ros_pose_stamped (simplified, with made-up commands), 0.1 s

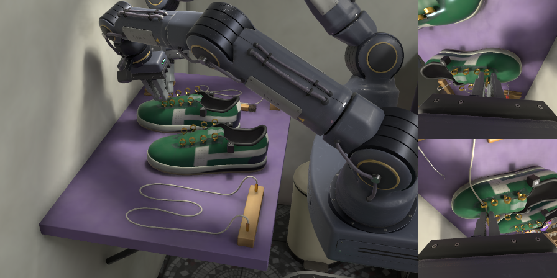R 552 -140 98, -13 41 -90, -97 15 21, 5. L 559 -100 100, -25 -32 -91, 97 -15 -21, 13. Base. Camera 210 913 645, 18 -82 -54, -98 -22 0
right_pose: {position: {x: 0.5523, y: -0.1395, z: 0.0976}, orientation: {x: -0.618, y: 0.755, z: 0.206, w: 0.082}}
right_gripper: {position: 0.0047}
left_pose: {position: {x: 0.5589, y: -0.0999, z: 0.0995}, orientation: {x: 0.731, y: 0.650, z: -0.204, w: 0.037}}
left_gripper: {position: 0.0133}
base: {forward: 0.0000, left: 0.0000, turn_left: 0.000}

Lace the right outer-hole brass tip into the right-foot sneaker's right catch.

right_pose: {position: {x: 0.5523, y: -0.1399, z: 0.0977}, orientation: {x: -0.618, y: 0.755, z: 0.205, w: 0.080}}
right_gripper: {position: 0.0000}
left_pose: {position: {x: 0.5587, y: -0.0987, z: 0.0997}, orientation: {x: 0.730, y: 0.651, z: -0.206, w: 0.041}}
